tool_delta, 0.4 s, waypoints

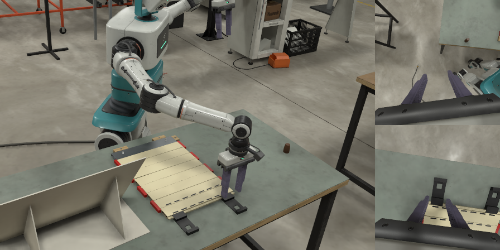R 231 959 1207, 0 100 0, -82 0 -57, 53. L 233 683 2062, 13 98 -12, -65 0 -76, 65. Base. Camera 1006, 4 50 86, 100 -8 0

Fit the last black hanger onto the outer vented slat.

R490499495500500501500 L500500500 B500500500
